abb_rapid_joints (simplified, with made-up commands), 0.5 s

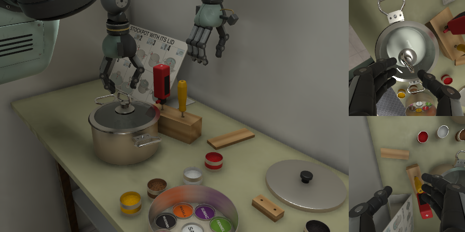R joints 110 16 -117 80 -73 23 -18, 603 -106 288, 0 0 -100, -99 15 0, 58, tips 0 -39 145, 23 37 146, 0 37 146, -23 37 146. L joints 110 13 -117 122 -62 5 -21, 392 40 220, 1 1 -100, 81 -59 0, 41, tips 0 30 145, 23 -28 147, 0 -28 147, -23 -29 146. Torso joints 891. Base. Camera -158 -659 588, 65 59 -47, 67 -74 0
T_ROB_R: MoveAbsJ [110.2,15.7,-116.7,80.0,-72.7,22.5,-18.4], v10, fine, tool0;
T_ROB_R: g_MoveTo 58.1;
T_ROB_R: Set_thumb [0.0,-38.8,144.7];
T_ROB_R: Set_index [23.0,37.1,146.3];
T_ROB_R: Set_middle [0.0,37.0,146.3];
T_ROB_R: Set_ring [-23.0,37.3,146.2];
T_ROB_L: MoveAbsJ [110.2,13.5,-116.6,121.7,-62.2,5.3,-21.2], v10, fine, tool0;
T_ROB_L: g_MoveTo 40.9;
T_ROB_L: Set_thumb [0.0,30.4,144.9];
T_ROB_L: Set_index [23.0,-28.4,146.8];
T_ROB_L: Set_middle [0.0,-28.2,147.0];
T_ROB_L: Set_ring [-23.0,-28.8,146.3];
Set_torso [890.6];
Set_base [0.0,0.0,0.0];

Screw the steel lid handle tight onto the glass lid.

T_ROB_R: MoveAbsJ [110.3,15.7,-116.7,80.0,-72.8,22.6,-18.5], v10, fine, tool0;
T_ROB_R: Set_thumb [0.0,-38.7,144.6];
T_ROB_R: Set_index [23.0,37.6,146.4];
T_ROB_R: Set_middle [0.0,37.1,146.1];
T_ROB_R: Set_ring [-23.0,37.7,146.2];
T_ROB_L: MoveAbsJ [105.6,15.0,-111.5,120.4,-68.2,3.9,45.5], v50, fine, tool0;
T_ROB_L: g_MoveTo 40.6;
T_ROB_L: Set_thumb [0.0,30.8,144.8];
T_ROB_L: Set_index [23.0,-28.5,146.7];
T_ROB_L: Set_middle [0.0,-28.3,146.9];
T_ROB_L: Set_ring [-23.0,-28.9,146.2];
Set_torso [889.5];
Set_base [-0.1,-0.2,0.0];
